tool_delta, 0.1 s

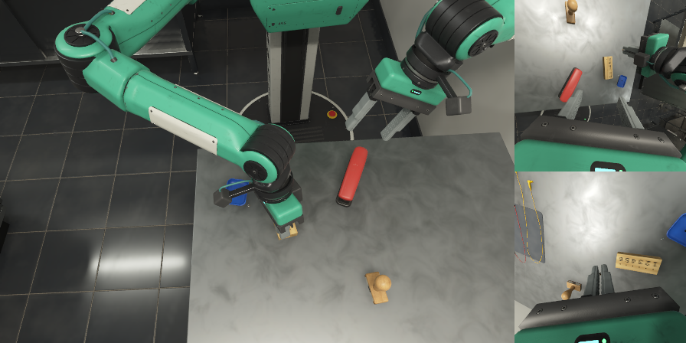R 18 664 231, 12 96 -27, -44 29 85, 5. L 178 521 369, -41 90 -16, -91 -41 2, 67. Camera 784, -4 88 48, 100 5 0

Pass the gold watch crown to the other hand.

R499509489506482507499 L507514513489503503493
